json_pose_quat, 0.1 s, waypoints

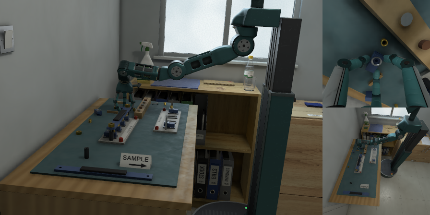R 668 -41 879, 0 0 -100, -17 98 0, 37, tips 0 -26 153, 23 14 153, -24 14 153. Base. Camera 302 1755 1409, 9 -96 -27, -99 -10 5
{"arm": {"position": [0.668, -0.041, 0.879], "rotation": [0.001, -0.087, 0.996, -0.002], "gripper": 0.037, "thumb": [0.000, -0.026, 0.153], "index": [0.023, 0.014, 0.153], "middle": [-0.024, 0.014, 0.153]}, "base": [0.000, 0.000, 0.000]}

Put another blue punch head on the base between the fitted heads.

{"arm": {"position": [0.668, -0.041, 0.880], "rotation": [0.002, -0.084, 0.996, 0.001], "gripper": 0.020, "thumb": [0.000, -0.023, 0.153], "index": [0.019, 0.011, 0.153], "middle": [-0.019, 0.011, 0.153]}, "base": [0.000, 0.000, 0.001]}
